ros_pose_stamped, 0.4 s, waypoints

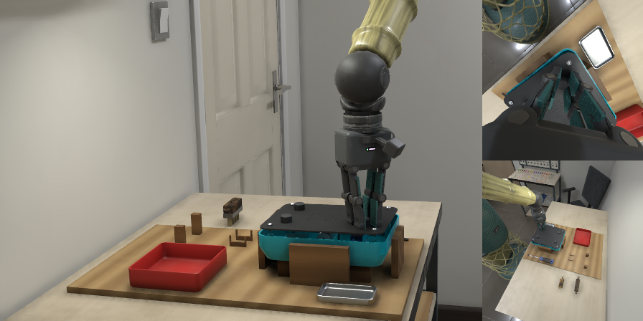R 527 85 972, 0 0 -100, 84 54 0, 16. Base. Camera 394 1362 1339, 25 -95 -20, -97 -25 -4
pose: {position: {x: 0.5269, y: 0.0850, z: 0.9722}, orientation: {x: -0.478, y: -0.878, z: 0.001, w: 0.002}}
gripper: {position: 0.0164}
base: {forward: 0.0000, left: 0.0000, turn_left: 0.000}

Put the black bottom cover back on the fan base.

pose: {position: {x: 0.5264, y: 0.0869, z: 0.9722}, orientation: {x: -0.485, y: -0.875, z: -0.003, w: -0.001}}
gripper: {position: 0.0000}
base: {forward: 0.0006, left: 0.0001, turn_left: 0.000}
